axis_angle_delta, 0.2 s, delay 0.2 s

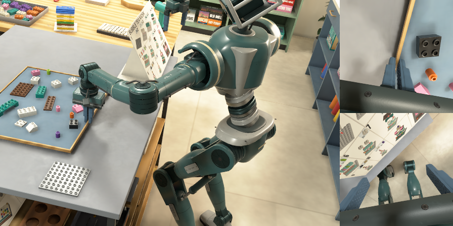R 412 -67 249, 0 0 -100, 0 -100 0, 110. L 308 508 32, 0 0 -100, 86 52 0, 6. Base. Camera -687 1328 979, 49 -66 -57, -74 -66 13

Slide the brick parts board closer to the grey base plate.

right position: -0.1 -0.1 0.0; rotation: 0.34 -0.90 -0.27 0.1
left position: -6.0 -3.0 0.2; rotation: -0.46 0.41 -0.79 0.3; gripper: 0.0
